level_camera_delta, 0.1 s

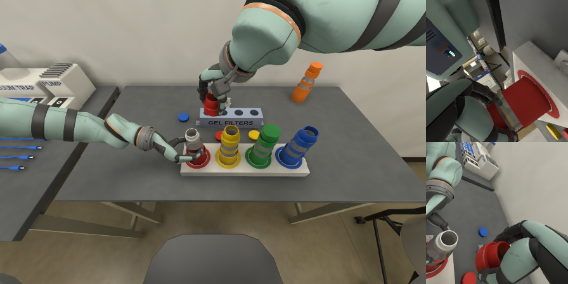R -1 230 276, 1 100 0, -62 0 79, 41, tips 13 13 104, 18 66 105, 3 68 105. L -52 346 234, 83 29 47, -49 0 87, 41, tips 13 -9 105, 18 -62 105, 3 -62 105. Base. Head 0 43. Camera 439, 0 81 58, 100 0 0

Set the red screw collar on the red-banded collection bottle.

R465516472499471501485t503532490i499478495m501487497 L500500500500500500486t502466492i499521494m501512497 B500500500
